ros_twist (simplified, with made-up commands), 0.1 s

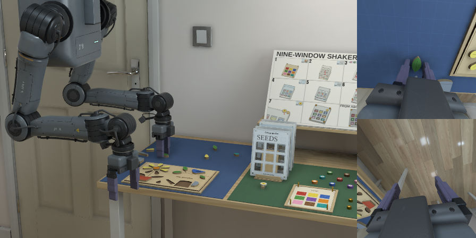R 300 -280 64, 0 0 -100, -34 -94 0, 94. L 286 238 17, 0 0 -100, -26 -97 0, 35. Base. Camera 835 -1777 720, -23 94 -26, 97 23 0

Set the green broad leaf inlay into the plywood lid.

right_twist: {linear: {x: 0.000, y: 0.000, z: 0.000}, angular: {x: 0.00, y: 0.00, z: 0.00}}
right_gripper: {position: 0.094}
left_twist: {linear: {x: 0.000, y: 0.000, z: 0.000}, angular: {x: 0.00, y: 0.00, z: 0.00}}
left_gripper: {position: 0.003}
cmd_vel: {linear: {x: 0.000, y: 0.000}, angular: {z: 0.00}}
